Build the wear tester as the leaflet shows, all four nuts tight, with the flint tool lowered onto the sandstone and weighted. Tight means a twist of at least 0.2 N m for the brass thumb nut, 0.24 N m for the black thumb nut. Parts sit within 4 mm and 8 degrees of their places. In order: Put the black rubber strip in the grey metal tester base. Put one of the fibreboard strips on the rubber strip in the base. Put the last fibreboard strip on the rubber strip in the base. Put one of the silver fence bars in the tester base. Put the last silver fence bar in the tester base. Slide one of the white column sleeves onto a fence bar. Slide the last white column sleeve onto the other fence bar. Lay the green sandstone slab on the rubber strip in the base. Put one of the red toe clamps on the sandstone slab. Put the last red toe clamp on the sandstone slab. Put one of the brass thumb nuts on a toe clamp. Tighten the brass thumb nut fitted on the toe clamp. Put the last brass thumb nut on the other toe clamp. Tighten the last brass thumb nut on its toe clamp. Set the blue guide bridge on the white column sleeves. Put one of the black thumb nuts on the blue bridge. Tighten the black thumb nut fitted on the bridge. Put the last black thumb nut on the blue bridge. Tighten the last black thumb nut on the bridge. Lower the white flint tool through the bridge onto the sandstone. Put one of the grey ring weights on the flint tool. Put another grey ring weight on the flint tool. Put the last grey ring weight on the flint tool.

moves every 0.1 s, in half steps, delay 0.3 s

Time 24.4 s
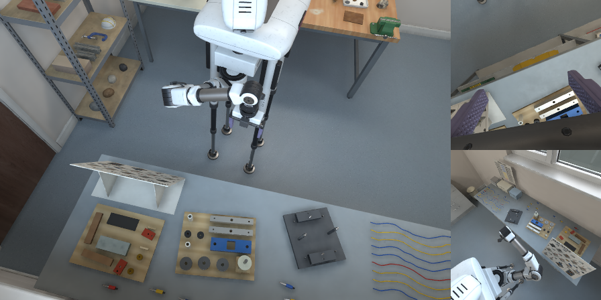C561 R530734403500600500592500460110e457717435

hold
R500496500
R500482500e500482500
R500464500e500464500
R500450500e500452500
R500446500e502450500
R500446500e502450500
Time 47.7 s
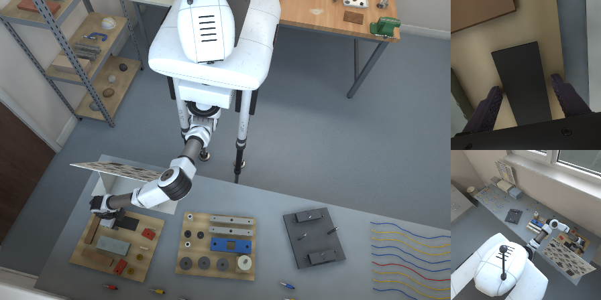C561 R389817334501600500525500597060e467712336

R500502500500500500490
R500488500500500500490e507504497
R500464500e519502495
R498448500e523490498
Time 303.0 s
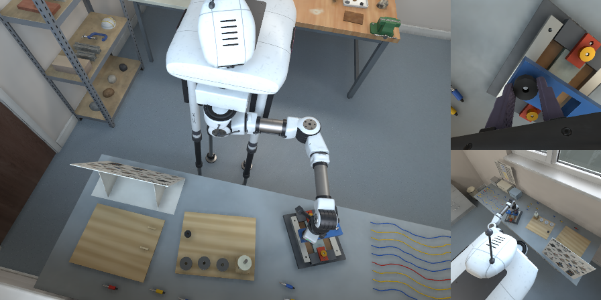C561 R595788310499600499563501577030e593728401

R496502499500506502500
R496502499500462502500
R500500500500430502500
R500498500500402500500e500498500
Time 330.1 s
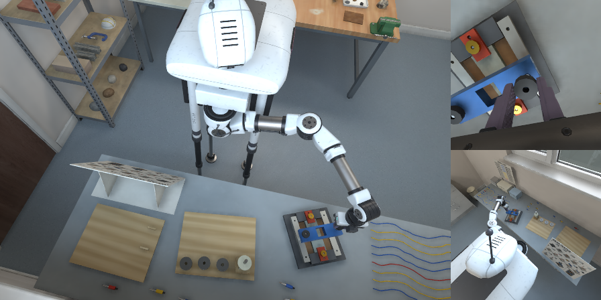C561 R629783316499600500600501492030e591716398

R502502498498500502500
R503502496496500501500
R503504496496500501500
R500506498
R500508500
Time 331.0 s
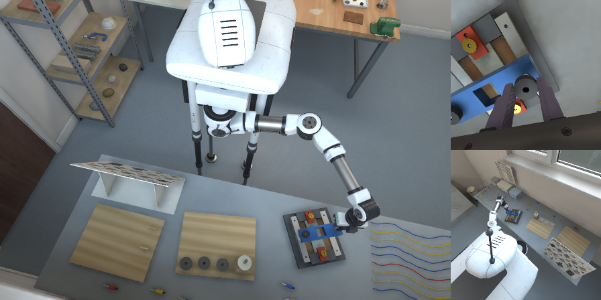C561 R629784316498600498600501491030e591717399

hold
hold
hold
hold
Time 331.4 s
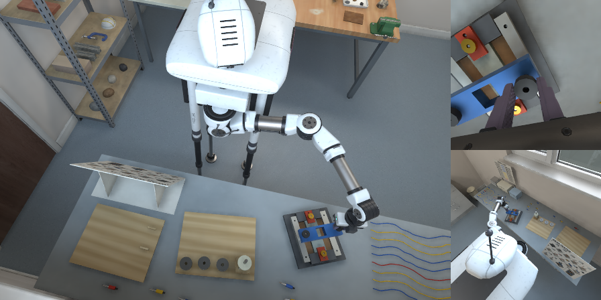C561 R629785316499600498600501491030e591717399

hold
R500492500
R500486500
hold
R500496500
hold
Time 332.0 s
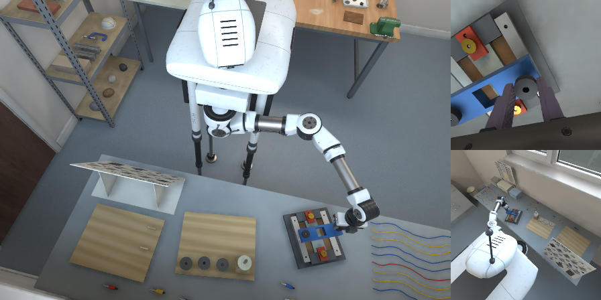C561 R629784316498600498600501491030e591717399

hold
R500502500
R500506500
R500510500
R500510500
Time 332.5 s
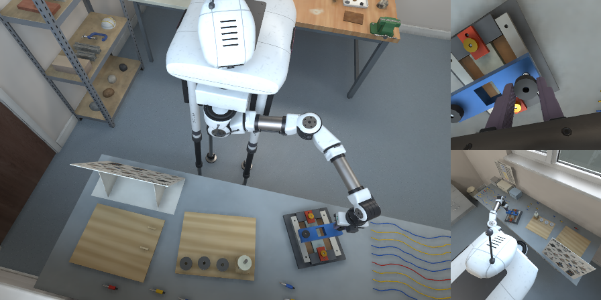C561 R629783316498600498600501491030e591716399

R500510500
R500510500
R500500500
hold
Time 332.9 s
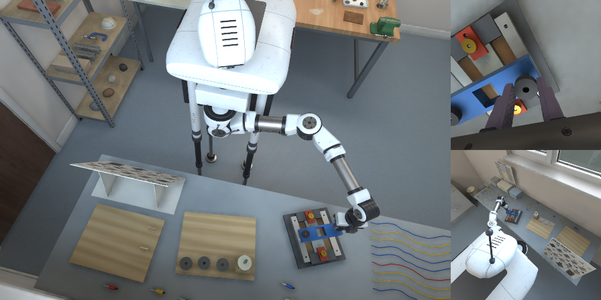C561 R629785316498600498600501491030e591717399

hold
hold
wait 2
R500492500
R500486500
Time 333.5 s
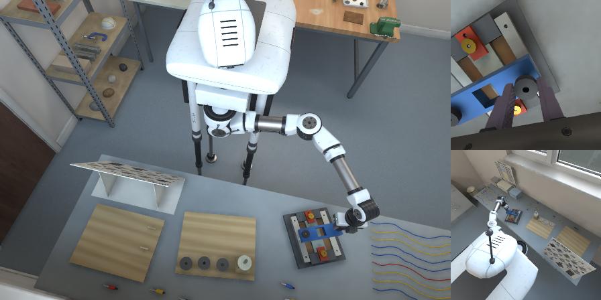C561 R629785316498600498600501491030e591717399

R500488500
hold
hold
hold
R500504500500500498500
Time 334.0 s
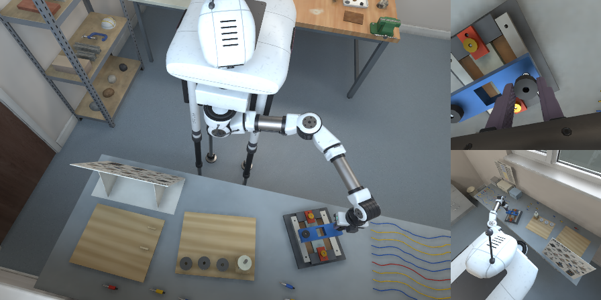C561 R629783316498600498600501491030e591716399

R500510500
R502512500
R502512500
R500512500
R500500500
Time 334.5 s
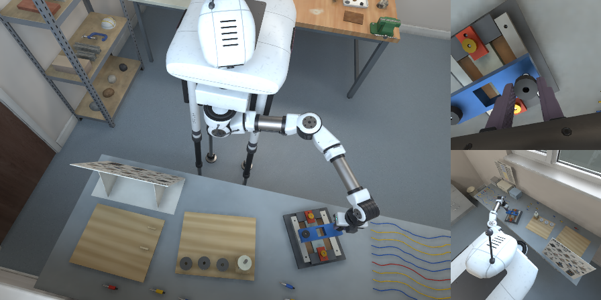C561 R629784316499600498600501491030e591716399

hold
hold
hold
hold
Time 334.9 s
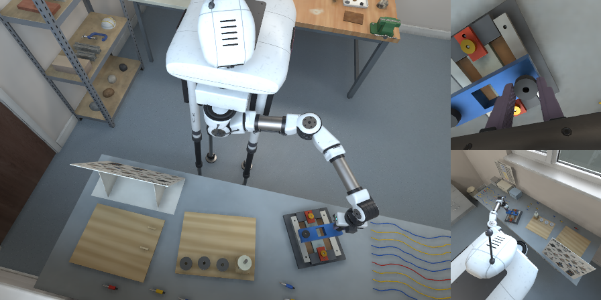C561 R630785316499600498600500491030e591717399

hold
hold
R500502500
R500506500
R500508500
R500510500
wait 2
R498508500
hold
R500508502
R502508502
R502508500
R500508498
hold
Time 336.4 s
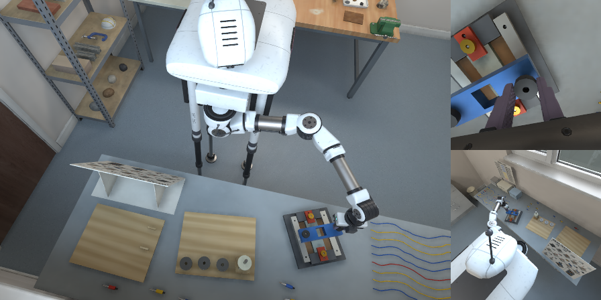C561 R630785316500600498600500491030e591717399

hold
hold
R498508498
R496508497
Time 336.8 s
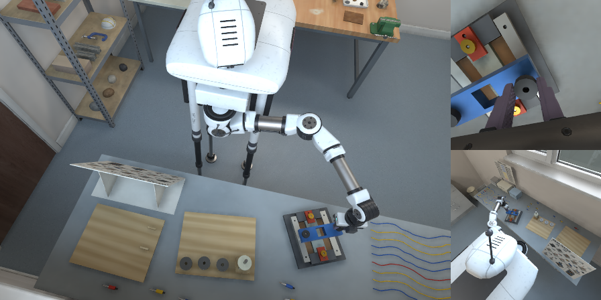C561 R630785316499600498600501491030e591717398

R496508499
R498508502
R496508501
R495508503
R497508504
R500504500
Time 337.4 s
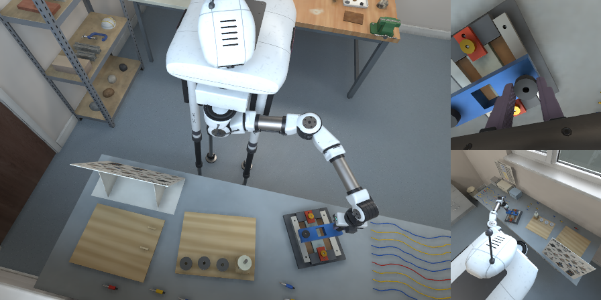C561 R630785316500600498600500491030e591717399

R500504498
R500504498
R500506498
R500506500
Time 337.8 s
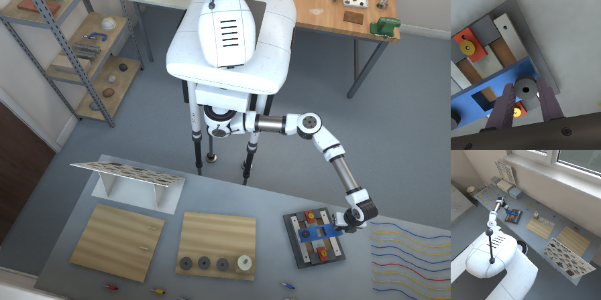C561 R629786316499600498600500491030e591717399

R498508500
R498508500
hold
R500510500
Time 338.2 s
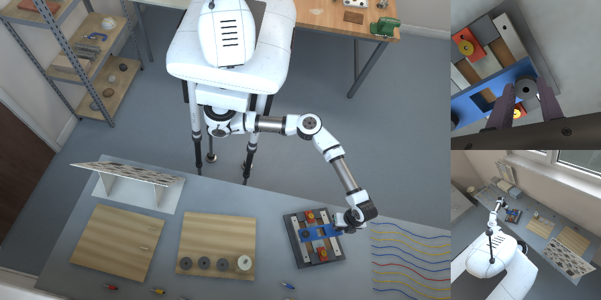C561 R630787316499600498600501491030e591718399

R500510500502500500500
hold
hold
R500508500
hold
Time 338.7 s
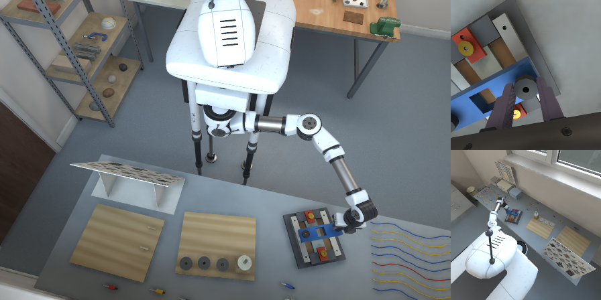C561 R630787316499600499600500491030e591718398

R500502498500500500500
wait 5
R500504500
R500506500500500502500
hold
R500500500500500500500
hold
hold
hold
hold
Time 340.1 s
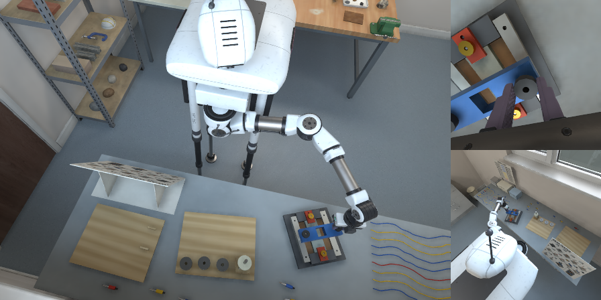C561 R630787316499600498600501491030e591718399

hold
R500500498500534500500
R500500498500568500500
R500500498500594498500
R500500500500608498500
R500502500500616498500
R500502498498616500500
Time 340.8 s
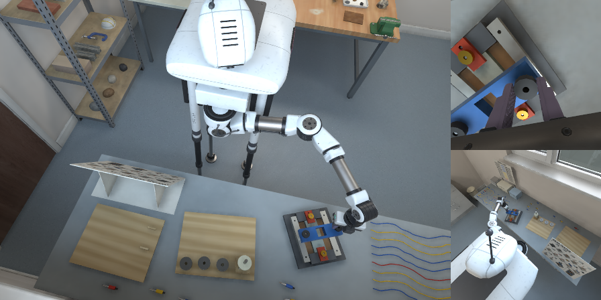C561 R630787316499600499595501469030e591719399

R500502498498616500500
R500502498498614498500
R500502498498614498500
R500502498498616500500
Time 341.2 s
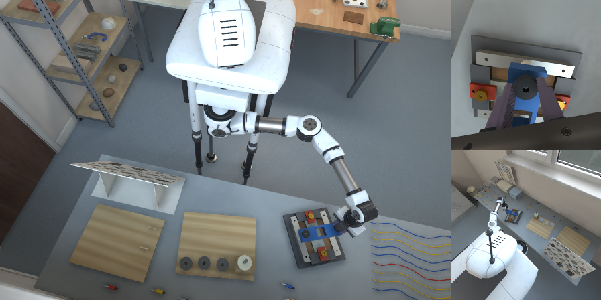C561 R630787316499600499544500410030e592721399

R500502498498616500500
R500502498498616500500
R500502498498616500500
R500502498498616500500
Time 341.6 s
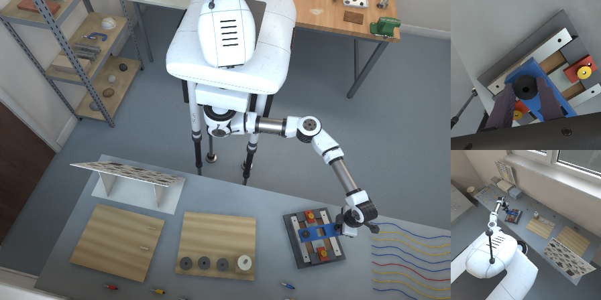C561 R630787316499600499464499407030e592723399

R500502498498616500500
R500502498498616500500
R500502498498616500500
R500502498498614500500
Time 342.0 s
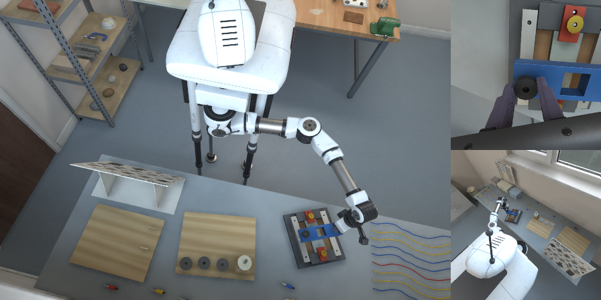C561 R630787316499600499407499463030e593725399

R500502498498614500500
R500502498498616500500
R500502498498616500500
R500502498498616500500
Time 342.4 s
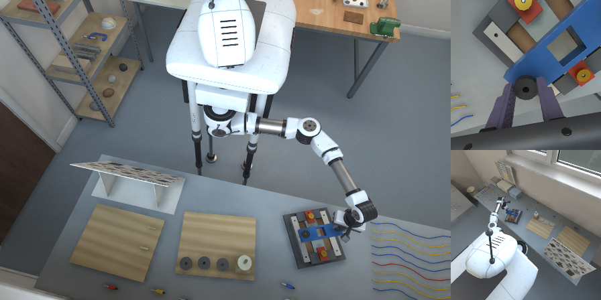C561 R630787316499600499410500543030e593726400

R500502498498616500500
R500502498498616500500
R500502498498616500500
R500502498498614500500
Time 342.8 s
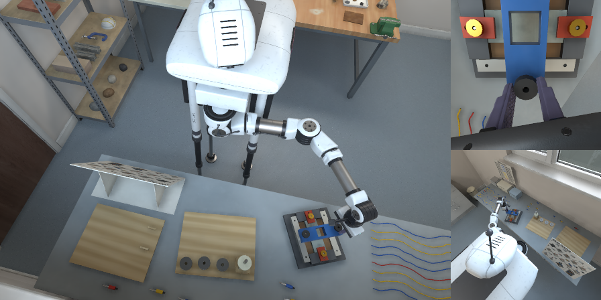C561 R630787316499600499471501596030e593728400

R500502498498602500500
R500502498498584500514
R500502498498546500510
R500502498498506500500
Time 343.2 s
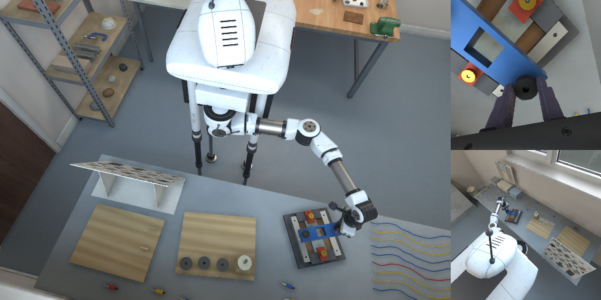C561 R630787316499600499550501586030e593729400

R500502498498462500500
R500500500500430500500
R500500502500402500500
R500500500500386502500
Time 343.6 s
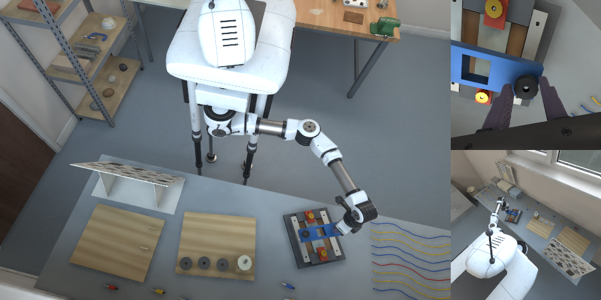C561 R630787316499600499578501563040e593729400

R500500500500378502500
R500500500500376500500
R500500500500376500500
R500500500500376500500
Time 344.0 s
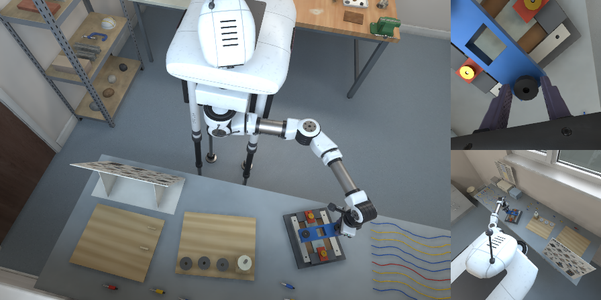C561 R630788316499600499525501597040e593729400

R500498500500376502500
R500500500500378502500
R500500500500378500500
R500500500500376500500
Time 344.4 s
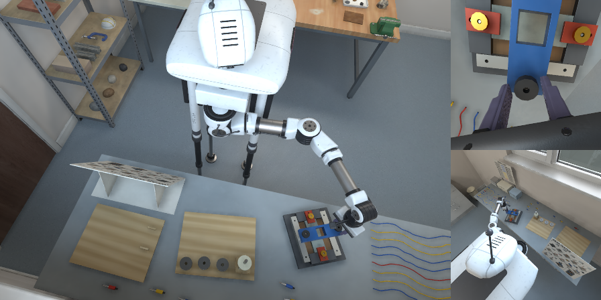C561 R630788316499600499441501580040e593727400

R500500500500376500500
R500500500500376500500e500498500
R500500500500376500500
R500500500500376502500
